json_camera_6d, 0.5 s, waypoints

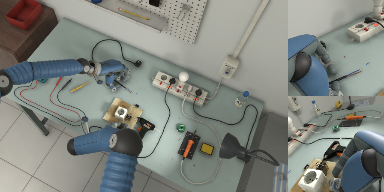R -123 161 1479, 14 -30 94, 95 30 -5, 0, tips 28 56 196, 30 91 198, 11 69 115, -18 65 102. L -137 -70 1628, 23 60 77, -66 68 -33, 9, tips 30 -50 176, 32 -101 178, 10 -69 119, -19 -64 107. Camera 2181, 3 -46 -89
{"right": {"position": [-0.123, 0.161, 1.479], "rotation": [0.262, -0.906, -0.331, 0.954, 0.295, -0.052], "gripper": 0.000, "thumb": [0.028, 0.056, 0.196], "index": [0.030, 0.091, 0.198], "middle": [0.011, 0.069, 0.115], "ring": [-0.018, 0.065, 0.102]}, "left": {"position": [-0.137, -0.070, 1.628], "rotation": [0.714, 0.434, -0.550, -0.661, 0.676, -0.326], "gripper": 0.009, "thumb": [0.030, -0.050, 0.176], "index": [0.032, -0.101, 0.178], "middle": [0.010, -0.069, 0.119], "ring": [-0.019, -0.064, 0.107]}}

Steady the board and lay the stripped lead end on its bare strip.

{"right": {"position": [-0.122, 0.164, 1.482], "rotation": [0.264, -0.906, -0.330, 0.954, 0.296, -0.051], "gripper": 0.009, "thumb": [0.025, 0.049, 0.198], "index": [0.028, 0.102, 0.200], "middle": [0.011, 0.068, 0.118], "ring": [-0.018, 0.065, 0.106]}, "left": {"position": [-0.136, -0.069, 1.629], "rotation": [0.713, 0.434, -0.550, -0.662, 0.676, -0.324], "gripper": 0.003, "thumb": [0.029, -0.054, 0.176], "index": [0.032, -0.096, 0.178], "middle": [0.010, -0.070, 0.119], "ring": [-0.019, -0.065, 0.107]}}
